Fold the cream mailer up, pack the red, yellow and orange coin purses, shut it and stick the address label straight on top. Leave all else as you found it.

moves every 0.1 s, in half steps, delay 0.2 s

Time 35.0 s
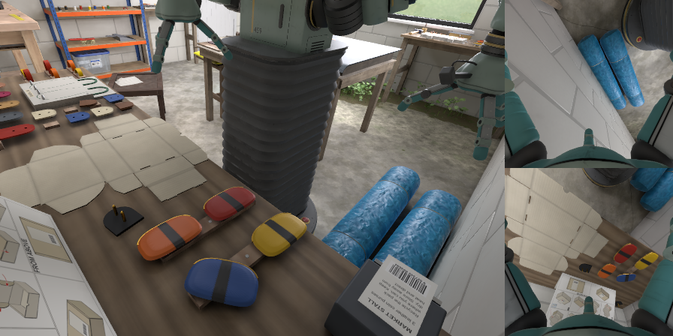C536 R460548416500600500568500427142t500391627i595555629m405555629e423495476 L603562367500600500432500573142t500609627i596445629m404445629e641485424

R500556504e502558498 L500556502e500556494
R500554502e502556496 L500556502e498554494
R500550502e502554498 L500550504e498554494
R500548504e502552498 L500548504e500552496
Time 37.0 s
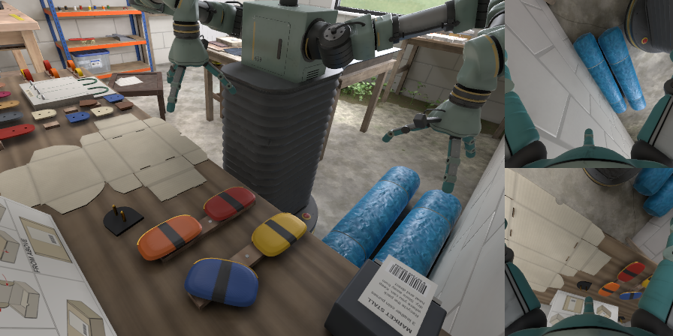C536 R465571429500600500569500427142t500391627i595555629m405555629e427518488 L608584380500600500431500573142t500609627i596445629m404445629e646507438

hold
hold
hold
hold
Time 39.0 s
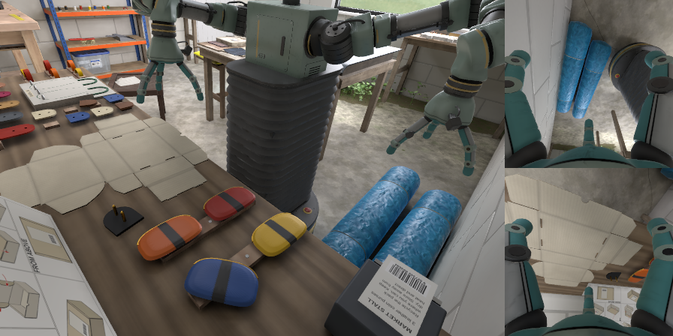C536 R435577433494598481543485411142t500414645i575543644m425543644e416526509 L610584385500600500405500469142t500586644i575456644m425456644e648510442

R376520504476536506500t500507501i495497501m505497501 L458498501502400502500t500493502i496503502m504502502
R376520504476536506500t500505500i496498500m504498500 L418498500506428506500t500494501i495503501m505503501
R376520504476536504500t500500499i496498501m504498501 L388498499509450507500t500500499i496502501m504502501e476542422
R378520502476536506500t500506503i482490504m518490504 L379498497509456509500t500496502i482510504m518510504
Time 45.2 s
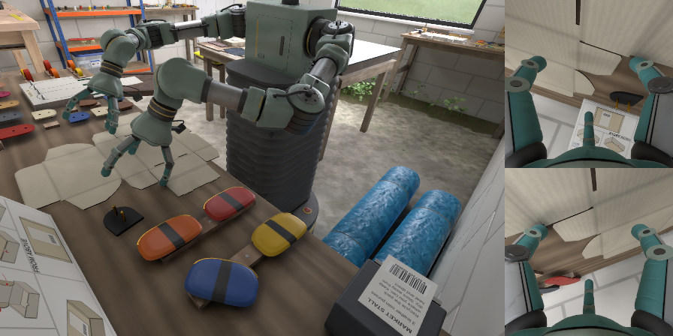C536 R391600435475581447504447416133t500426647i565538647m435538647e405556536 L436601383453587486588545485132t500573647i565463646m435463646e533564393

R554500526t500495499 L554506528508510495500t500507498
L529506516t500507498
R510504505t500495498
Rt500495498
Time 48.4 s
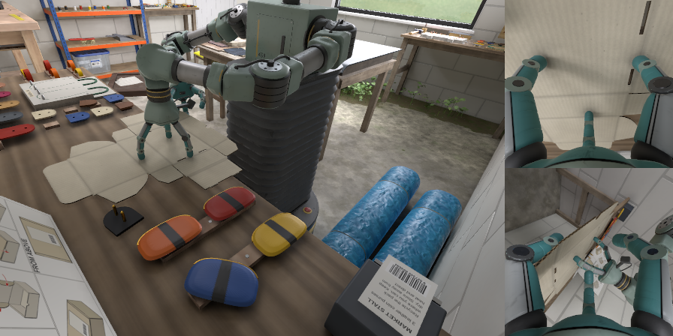C536 R450598465536541416509409459082t500447647i541524646m459524646e415575583 L441609419499600500594501465135t500576646i565463647m435463647e511554404

R468450470509508485500t500506500 Lm498497499
R463456465509508485500t500508500e481480463 Lt500497501
R457468459509504489500t500509499
R454478453509500493500t500511499
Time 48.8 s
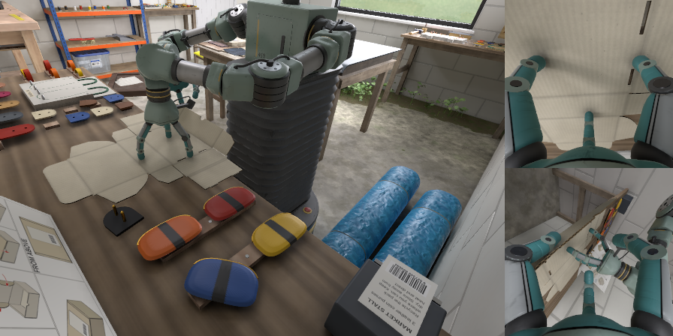C536 R444590460536542417498411454084t500445647i541524646m459524646e412572578 L441609419500600500594500465136t500576646i566462646m434462646e510554404

R454490451510494499500t500512499
R456500453508488503500t500512499 Lm500499500
R463510457504486506500t500510499
R469518462503484508500t500507500 Lt500497501
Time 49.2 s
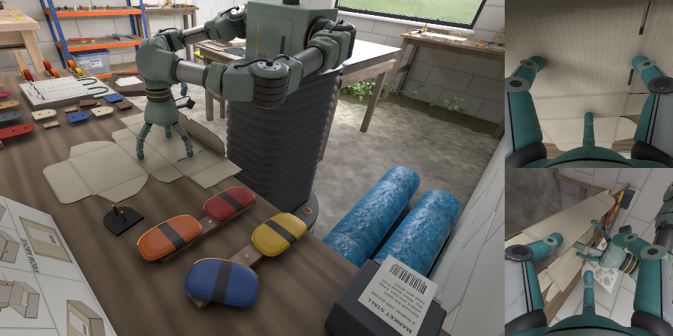C536 R438589453540546421498414449079t500452646i541524646m459524646e409570569 L441609419500600500594500465136t500576647i566462646m433461646e510554405

R480518475 Lm501499500
Rt500501500
R509490515498508500500t500500501 Li500499501m501500501
R529468540494520496500t500499500
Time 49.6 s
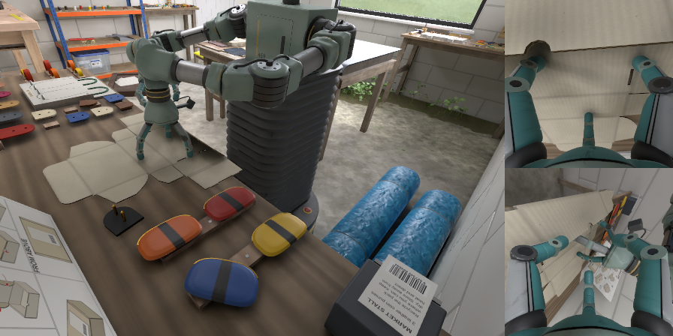C536 R434591449544548424504415448076t500458646i541524646m459524646e408571563 L442609418500600500594500465137t500576646i566461646m433461646e510554405

R522446550492520495500t500498500 Lm502500501
R495438542492512497500t500499500i498499500m502499500 Lm502501501
R449458516490500503500
R415492495489490507500t500502500
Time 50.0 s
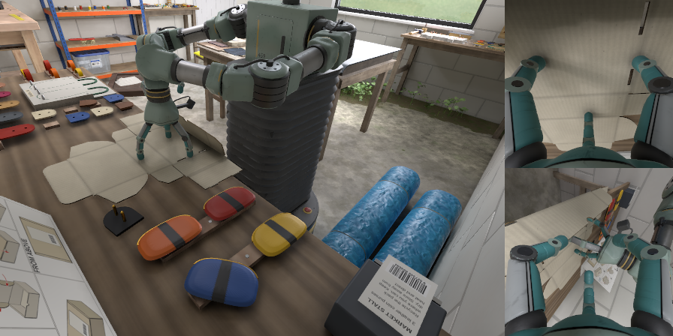C536 R436583456537544418497413451077t500456646i541524646m459524646e409567573 L442609418500600500594500465136t500576646i566461647m434461646e510554404

R394518480487484509500t500502500i497498500m503498500
R388528475487482509500t500507499i491495499m509495499 L504528500i500499500
R388528475487482509500t500502500i496498500m504498500 L506516502i500499500m503501501
R388530475487482511500t500504500i495497500m505497500 L508498503
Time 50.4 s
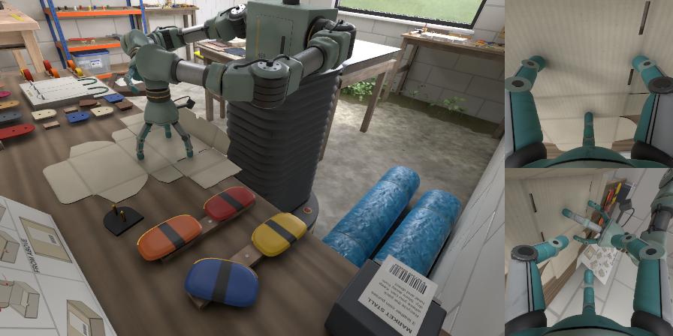C536 R419583454542540418504409458068t500459646i537521646m463521646e409569570 L441609418500600500594500465136t500576646i566462647m434461646e510554404

R390528475487482511500t500512498i486492497m514492497 L519486513i500499500m503502501
R394528476487484511500t500501500i499499500m501499500 L530476524t500497501i500501500
R412528479487486511500t500499501i501500501m499500501 L547476540t500500501
R430536479491490509500i504503502m495503502 L563484555t500502500m499500500
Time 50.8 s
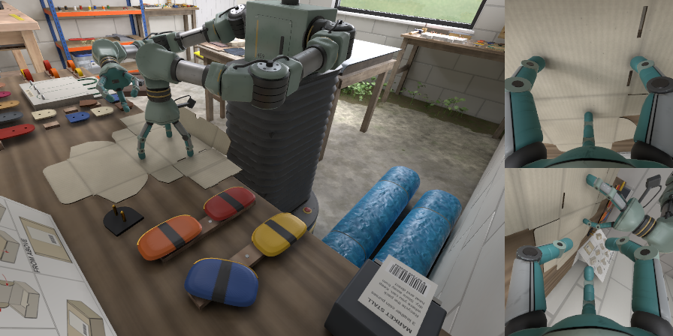C536 R399589449549536421513407466047t500468645i527516645m473516645e408571556 L443608420500600500594500465133t500573647i566461647m436462647e512553403

R458546477494494506500 L556494550t500502499
R480554475 L534498529t500502499
R495544482
R499524490
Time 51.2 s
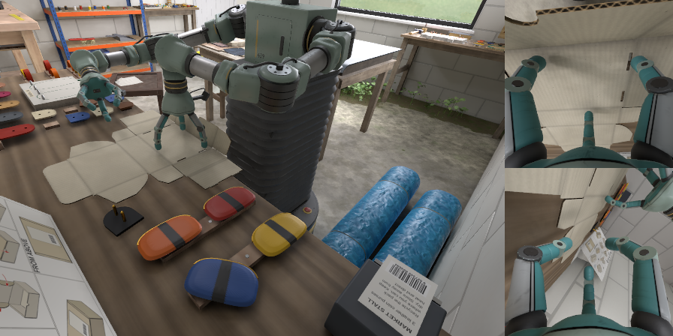C536 R389597445552534422518406472057t500463647i531518647m468518647e408571541 L452606428500600500594500465134t500575647i565462647m435463647e516554400

hold
hold
hold
hold
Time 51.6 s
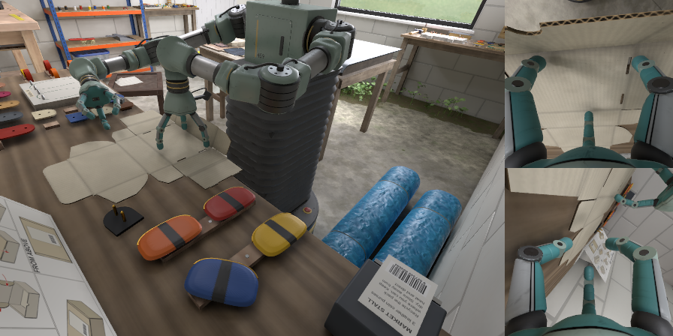C536 R389600444552534421519406471057t500464647i531519647m468518647e409572539 L452606429500600500594500465135t500576647i565462647m435462647e516554400

hold
hold
R506496500 L502498498
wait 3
L506512504
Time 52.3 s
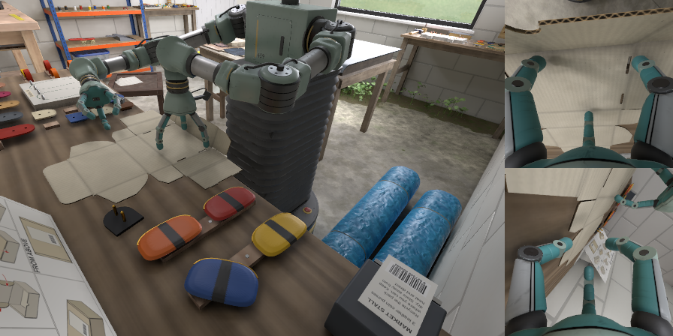C536 R389600444552534421519406471057t500464647i531519647m468518647e409572539 L452606428500600500594500465135t500576647i565462647m435462647e516554400

L508524505498498502500
L510526505494498506500
L508514505489498511500
L508510505485500515500
R506498498 L508510505483500517500
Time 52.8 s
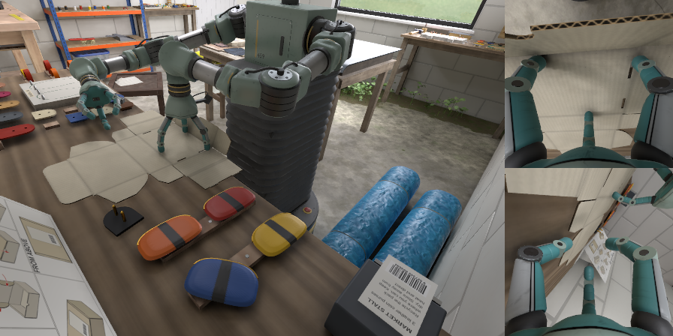C536 R389600444552534421519406471057t500464647i531519647m468518647e409572539 L453609429498600498594502466135t500576647i566462647m435462647e518557399

R519498484 L508510503483500517500
R534498469 L508510503483500517500t500499500
R545498458500498500500
R547498456 Lm500500499
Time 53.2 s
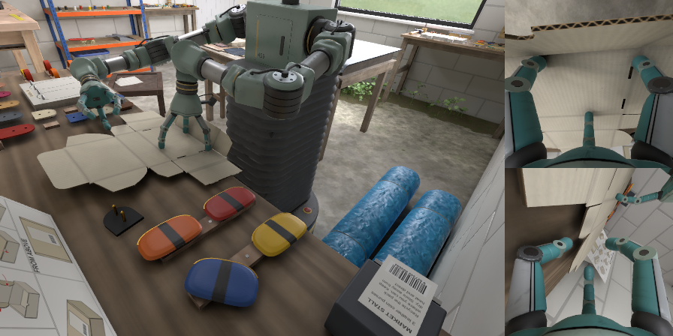C536 R391600442552534421519406472057t500464647i531519647m468518647e409573539 L453609429486598487593509465135t500576647i565462647m434462647e520557398

R547498456 Lt500499500
R547498456 L502510500
R549496456
R545496458 Lm501500501
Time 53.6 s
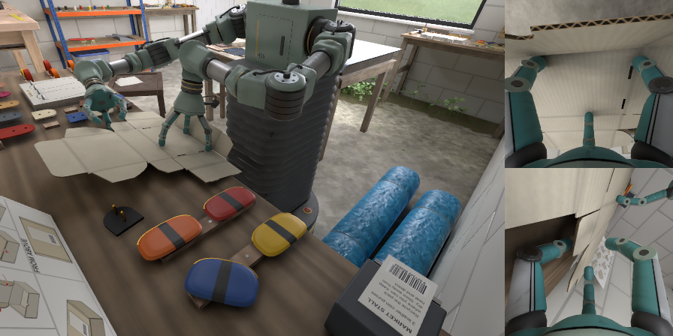C536 R399600434552534422519406472057t500464647i531519647m468518647e411575536 L453609429483598485593510465136t500576646i565462647m434462646e520558398

R532496471 L502510498507500491500i501500500
R517498487498500502500t500499500i501500500 L500512496515500483500t500498501
R510494495499496510500 L498512496520500476500
R512490495499492518500t500498500i502501500m498501500 L498514496522500476500i501501500
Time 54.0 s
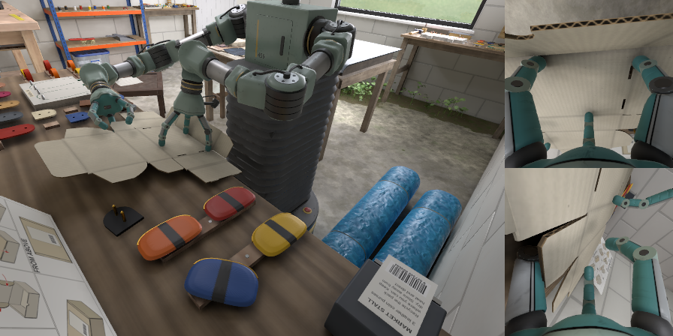C536 R405600428552534422519406472057t500463647i531519647m468518647e412577534 L453609429486598488593509465136t500576646i565462647m434462646e520557398

R516482499494488527500t500499500i502501500 L500522498520500478500
R520476504486484529500t500499499i503502500m497502500 L502530498517500481500
R523474510480480532500t500503499 L504530500511500487500m502499501
R523474510478478532500t500503499i504502500m496502500 Lt500497501i501500500
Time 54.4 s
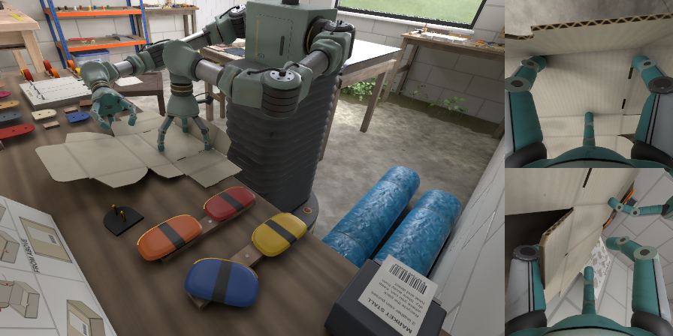C536 R407599428552539424534409477066t500454647i533519647m467519647e411575535 L453609429500600500594500466136t500577646i565462647m434463646e517556400

R523478510478478532500t500506499
R525480512478478530500t500504499i505503500m495503500 Lm503499502
R527480512478478530500t500506499i504502500 Lt500497501
R527480512478478532500t500505499i505503500m495503500
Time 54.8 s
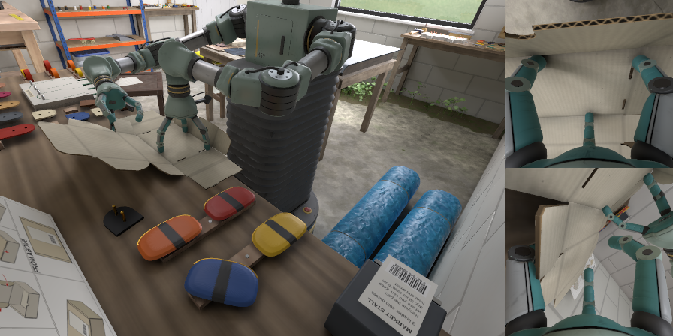C536 R411596431554539426553416495075t500450647i537522647m463521647e410575537 L452609429500600500594500466136t500576646i566463647m433463646e517556400

R527482512478478532500t500506499 Lm503498502
R527484514478478532500t500505499i505503500m495503500
R527488516478478530500i503502500m497502500
R525490518476476530500t500504500i505502500m496503500 Lt500496501
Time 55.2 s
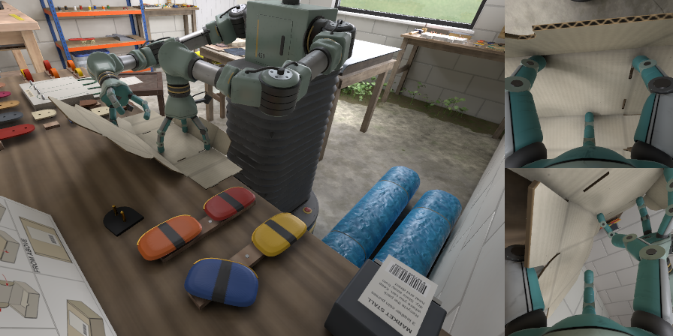C536 R415594433556540428568428513084t500447646i542524647m458524647e410574540 L452609429500600500594500466136t500576646i566463647m434463647e517557400

R523492518476476528500i503502500m497502500 Lm504498501
R523492518476476528500t500502500i504502500m496502500 L506530500509502491500
R524494520476476528500i503502500m496502500
R522498522476476530500t500501501i504502500m496502500 Li500499500
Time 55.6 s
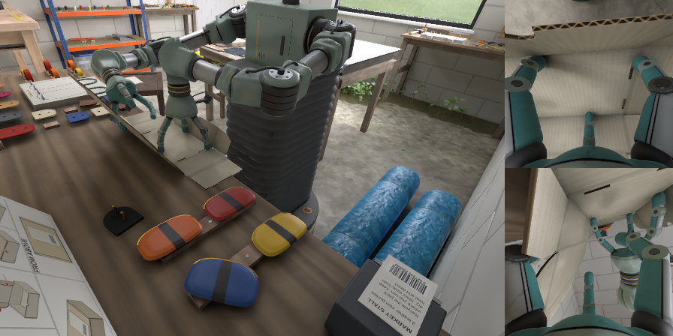C536 R418593437558540430576442530091t500446646i546526647m455527647e409575543 L453609429500600500594500466136t500576646i566462647m434462647e517557400

R520500523476476530500t500500501i504502500m496502500 Lm504498502
R518502523476476530500t500500501i503502500
R516502523476476528500t500499501i504502500m496502500
R514506523476476528500i503502500 Lm505498502
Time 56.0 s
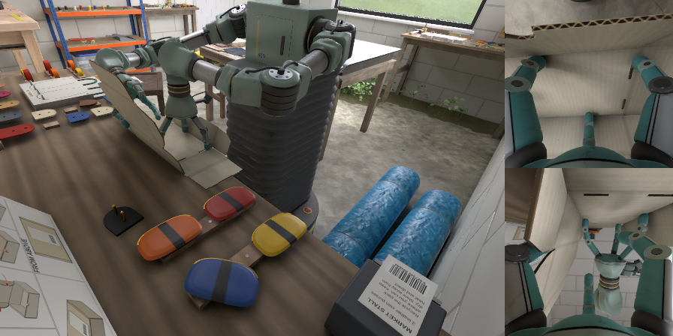C536 R421593441561541432579462548101t500440646i550529647m450529647e409575547 L453609429500600500594500466136t500576646i566462647m434462646e517556400

R510508519476476528500
R503510518476476530500t500503500 Li499500500
R501510516476476530500t500504500
R501512514478478528500
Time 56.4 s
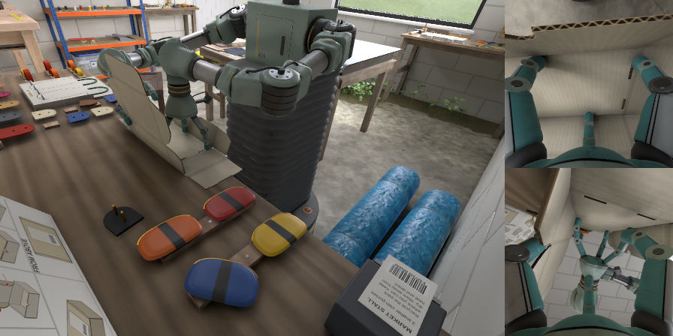C536 R423595445563542435576484563108t500436647i553531647m447530647e410576549 L453609429500600500594500466136t500576646i566462647m434462647e517557400

R501516510483484519500 Lt500496502
R500520504t500505500
R500524502
R502526500 Lt500496501m506498501
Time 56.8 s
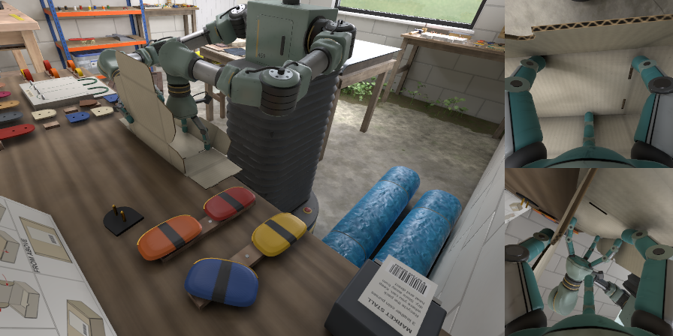C536 R423597447565543437569503573108t500437647i553531647m447531647e410576549 L453609429500600500594500466136t500576647i566462646m434462647e516556400

R502532500t500505500
R504534498i507500500
Rt500506500i511501500
Ri515503499 Lm506498502
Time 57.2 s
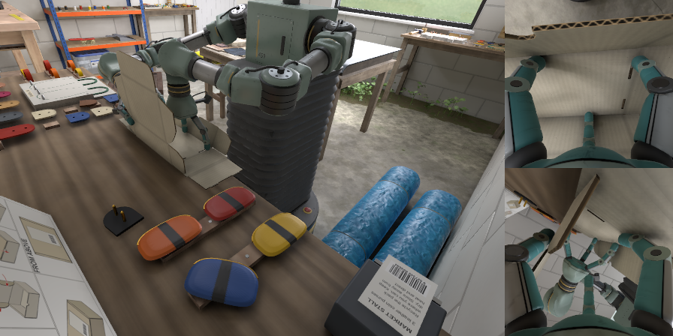C536 R423600447565543437568504573101t500438646i542530647m447531647e410577549 L453609429500600500594500466136t500576647i566462646m434462646e516556400

Ri518504498 Li499501500
R506522500i521504498
Ri524502498
Ri527502497
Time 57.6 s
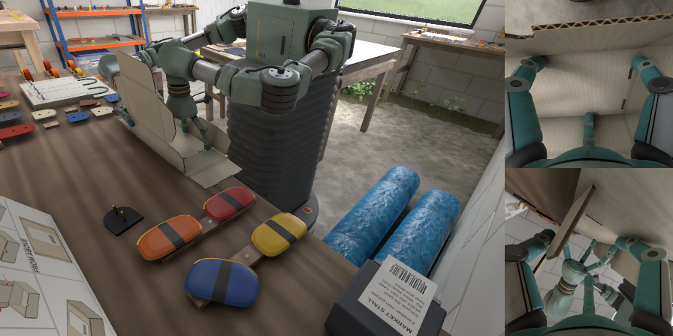C536 R423600447565544438568504573100t500438646i540530647m447531647e410577549 L453609429500600500594500466136t500576647i566462646m434462646e516556400

Ri529503496 L504528502i499501501m507499503
Rt500504501i530506496 L504512500
Ri532506495 L506494500t500495500i496502501m507501502
Ri534507494 L509470493508504495500t500492502i489507503m512506503
Rt500504501i536507493 L515446487506506502500t500484502i476514503m525515503
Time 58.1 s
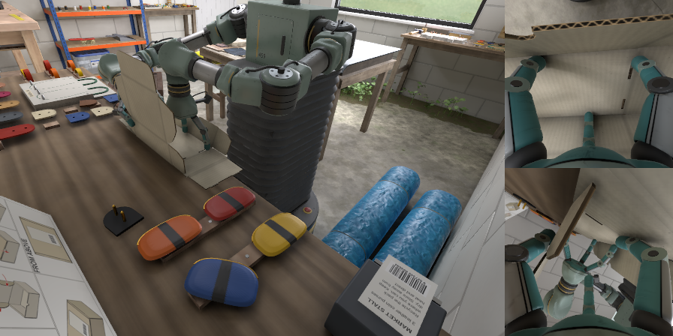C536 R423600447565544438568503573100t500438646i541531647m447531647e410577549 L453609428501600501594500466133t500573647i565463647m434461647e516556400

Rt500503501i538507493 L524422478503510510500t500473501i463521499m536523499
Ri539507492 L532416471501512516500t500475500i467519497m532520497
Ri541507491 L537422463501512518500t500510497i511494497m488494497
R506524502i543508490 L541436455502512520500t500509498i517490499m483490499
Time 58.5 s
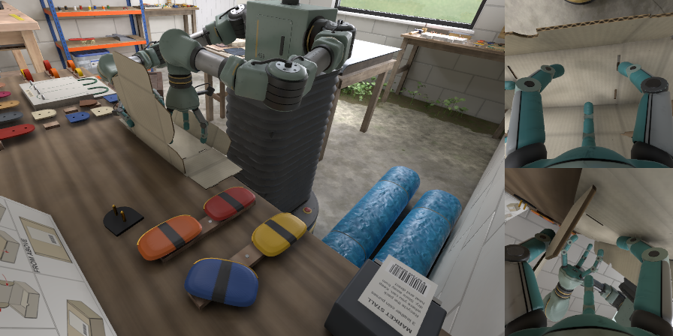C536 R423600447565544438568503573101t500437647i542531647m447531647e410577549 L457596425495600503592506460058t500545649i528484647m471483648e522550396

Ri545508489 L548458442500514520500t500511498i520488499m480488499
Ri546509488 L557478431500516520500t500498498i506497498m495497498
Ri548509487 L566500421501518518500t500498499
Ri549509486 L569514414503518518500t500496500i498501500
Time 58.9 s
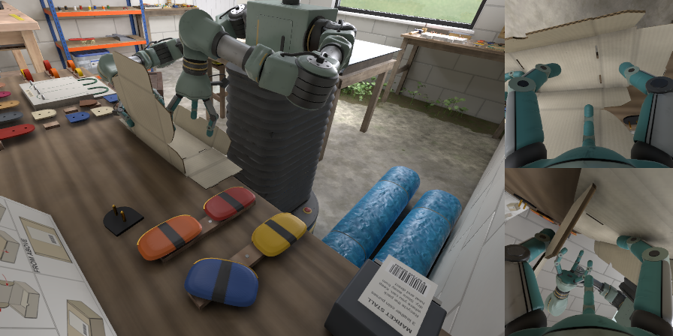C536 R423600447565544438568502573102t500437647i543531647m447531647e410577549 L464589416484599503587516453098t500558647i549472647m451472647e537547388

Ri550510485 L566522415501518518500t500496500i496502500m503502500
Rt500503501i551510484 L554526418501518516500t500491500i489506500m510506500
Rt500503500i552510483 L524528428499516512500t500499500i498501500m503502500
Ri552509482 L495530438498514506500i502499500m499500500
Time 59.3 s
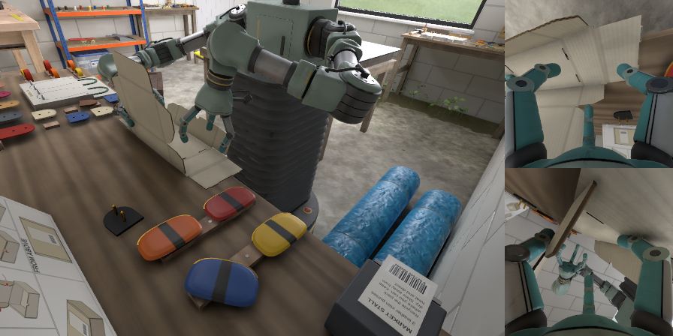C536 R423599447565544438568502573103t500437647i545531647m447531647e410577549 L475592400473596507579526444088t500552646i545474646m455474647e558552384

Ri552509482 L470534454496512504500m496498500
Ri552508482 L459536469496512500500
L456534497
Rt500504500i552507482 L460532523498504500500
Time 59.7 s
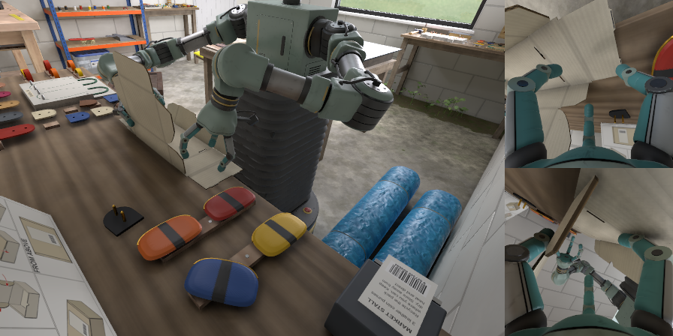C536 R423599447565543438568501573104t500437647i546530646m447531647e410577549 L472599390471595508572527437090t500553647i546474647m454474647e559555384

L479526544500498500500
Ri552507482 L502520554500492500500
Ri552506482 L519508559500486496500
L523502564498484494500
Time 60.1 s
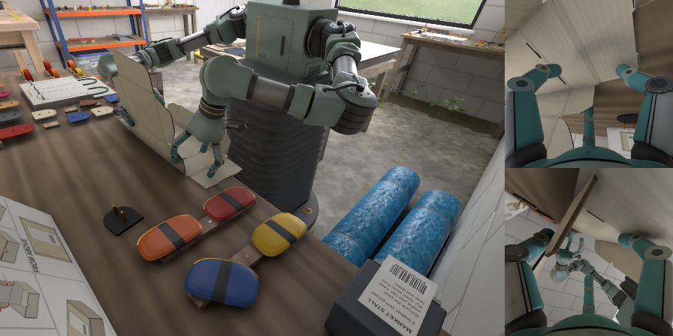C536 R423599447565543438568501573104t500437647i547530646m447531647e410577549 L468604396471595508573527437090t500553647i546473647m454474647e554559385

Ri552506482 L514500571497482492500
L500500574499482492500m503499500
L481498566502486494500
L466498555502490496500m504499500
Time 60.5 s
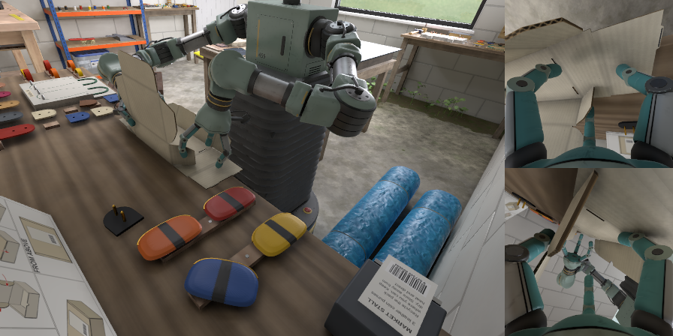C536 R424599447566543438568501573103t500438647i548528646m447531647e410577549 L471604408474596503580524445092t500553647i546473646m451474646e552560386

L455498538
Ri552506482 L452498522m504498500
Rt500503501 L490498497500500500500
L538494475500498500500
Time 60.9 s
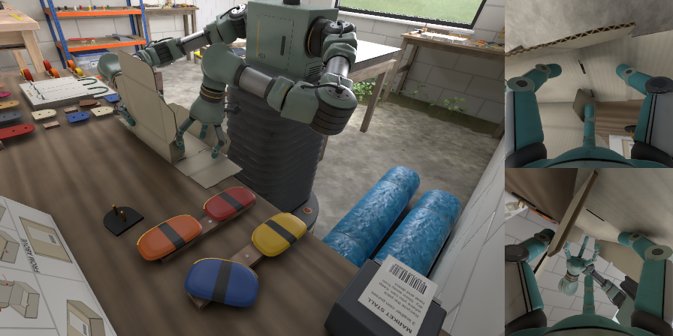C536 R423599447566543438568501573104t500437646i548529646m447531647e410577549 L464604416475597503583523450089t500553647i546473646m455474646e542560388

L574488450502494498500m500498500
L583482433502490496500m499500500
Rt500505500i552506481 L580476423499490490500m498501500
L576470424497492484500m498501500
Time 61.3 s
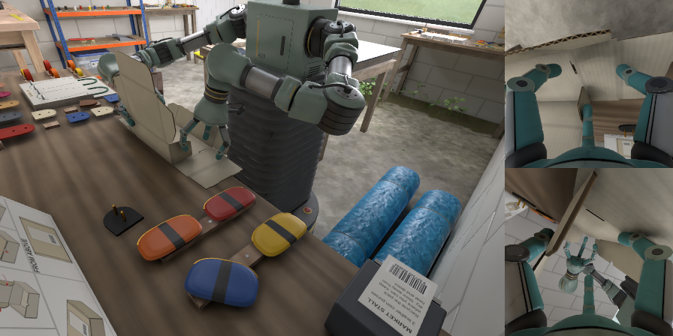C536 R423599447566543438568501573104t500437647i548528646m447531647e410577549 L474602409476597503585522452089t500553647i546473646m456472646e553559386

L575468438496494480500
L575472458496494480500
Ri552505482 L574484498m499500500
L571494535
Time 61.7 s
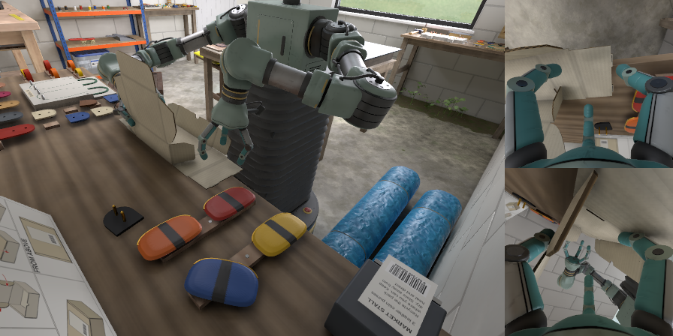C536 R423599447566543438568501573104t500437647i548529646m447531647e410577549 L490597397487599500589512456090t500553647i546473646m455473646e564552383

L551506560
L523514564
L489520563500500498500
L463524559
